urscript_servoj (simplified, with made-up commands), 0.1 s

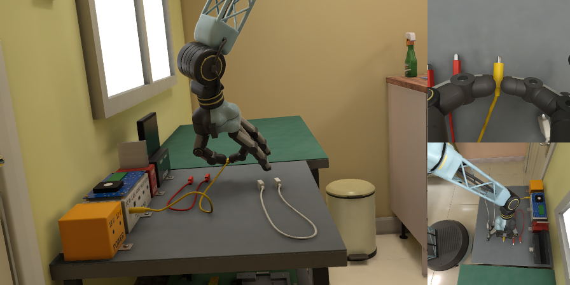R joints 19 67 6 81 138 -49 41, 725 -292 853, -24 -36 -90, -90 42 8, 4, tips 0 -16 158, 30 94 177, 0 12 160, -30 95 176. Torso joints 679. Camera 1006 782 1126, -22 -96 -20, -97 24 -10
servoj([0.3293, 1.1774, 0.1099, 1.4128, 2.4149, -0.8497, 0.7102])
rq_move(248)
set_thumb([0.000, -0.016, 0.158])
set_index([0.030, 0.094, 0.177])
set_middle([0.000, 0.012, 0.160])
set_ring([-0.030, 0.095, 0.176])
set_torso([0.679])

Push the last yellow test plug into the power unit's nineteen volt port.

servoj([0.3104, 1.1721, 0.1087, 1.4184, 2.3961, -0.8528, 0.6997])
rq_move(255)
set_thumb([0.000, -0.009, 0.154])
set_index([0.030, 0.093, 0.177])
set_middle([0.000, 0.002, 0.154])
set_ring([-0.030, 0.094, 0.176])
